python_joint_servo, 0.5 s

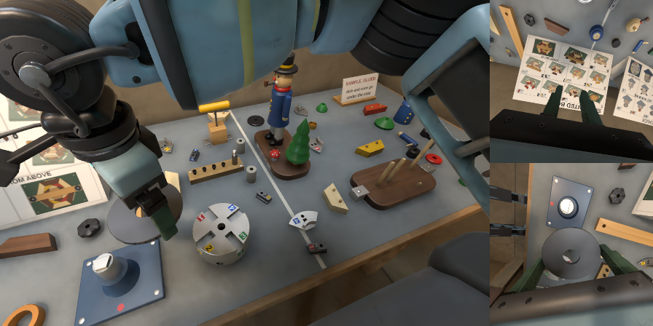R joints 144 6 -97 96 -66 84 -31, 419 46 141, 0 0 -100, 88 47 0, 103. L joints 115 65 -32 116 83 -115 41, 466 383 310, 58 1 -81, 0 100 1, 33. Torso joints 365. Base. Head -20 45. Camera 205 -28 408, 66 -24 -71, -35 -94 0
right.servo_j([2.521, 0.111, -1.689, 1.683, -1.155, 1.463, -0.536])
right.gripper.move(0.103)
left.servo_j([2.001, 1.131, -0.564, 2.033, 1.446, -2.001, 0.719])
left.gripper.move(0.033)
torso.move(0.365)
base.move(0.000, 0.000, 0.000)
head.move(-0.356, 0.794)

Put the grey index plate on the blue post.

right.servo_j([2.496, 0.070, -1.693, 1.646, -1.177, 1.452, -0.565])
right.gripper.move(0.094)
left.servo_j([2.000, 1.132, -0.563, 2.034, 1.447, -1.999, 0.719])
head.move(-0.354, 0.793)
